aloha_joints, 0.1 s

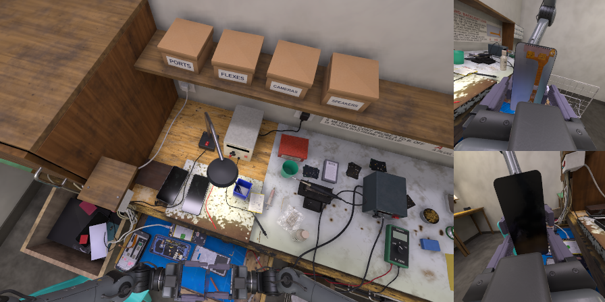R joints -9 25 -60 72 -25 42 -13, 125 58 894, 14 99 0, 99 -14 -1, 71. L joints 21 46 -104 82 3 57 13, 129 82 924, -14 -99 0, -99 14 0, 84. Torso joints 638. Base. Head -6 66. Camera 219 -6 1748, 41 -4 -91, -10 -99 0
[0.363, 0.799, -1.811, 1.423, 0.054, 0.989, 0.233, 0.89, -0.159, 0.432, -1.054, 1.259, -0.443, 0.737, -0.232, 0.75, 0.638, 0.000, 0.000, 0.000, -0.101, 1.151]

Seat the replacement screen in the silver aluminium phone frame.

[0.372, 0.841, -1.811, 1.405, 0.045, 1.049, 0.229, 0.89, -0.158, 0.431, -1.054, 1.259, -0.443, 0.737, -0.232, 0.71, 0.638, 0.000, 0.000, 0.000, -0.098, 1.149]
